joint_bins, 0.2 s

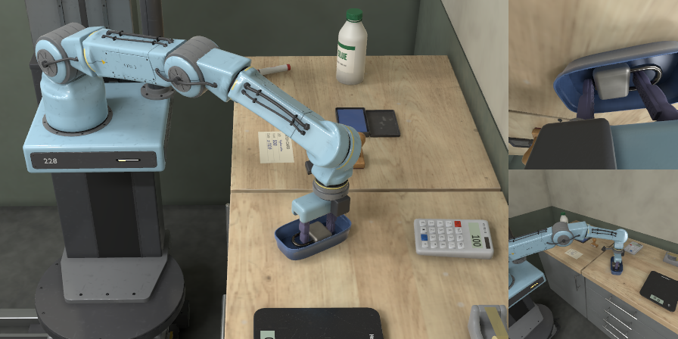R joints -51 71 6 37 -31 86 -2, 494 568 20, 0 0 -100, 52 -85 0, 51. Torso joints 539. Camera 1714 417 1051, -81 0 -59, 1 100 -1

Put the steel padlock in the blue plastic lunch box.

128 124 127 126 126 136 124 182 128
